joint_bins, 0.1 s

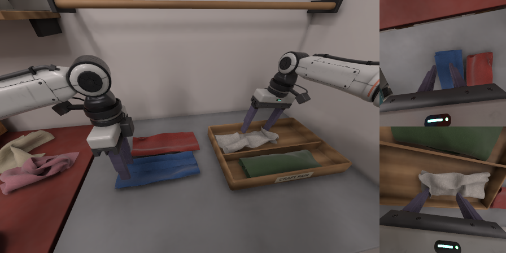R joints 102 30 -107 51 112 -81 8, 633 -262 40, 7 15 -99, -18 98 13, 89. L joints 96 43 -84 108 97 -98 -15, 427 178 62, -1 0 -100, 99 15 -1, 41. Torso joints 207. Base. Camera 157 0 410, 80 0 -60, 0 -100 0

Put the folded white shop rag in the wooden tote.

128 128 128 128 128 128 128 163 128 128 128 128 128 128 128 82 128 128 128 128
